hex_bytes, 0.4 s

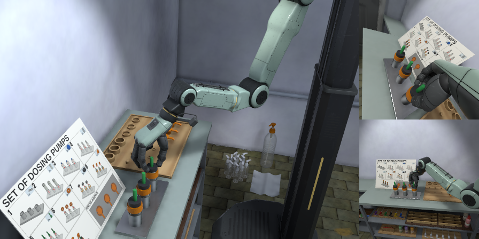R -65 768 1023, 2 100 -5, -89 0 -45, 30, tips 19 30 149, 31 79 150, 8 79 149, -13 52 67. Camera 883, 2 50 87, 100 -4 0

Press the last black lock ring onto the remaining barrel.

7FE801840800800800E0A81E8FE7967EE77E7C380178D7CE800800800
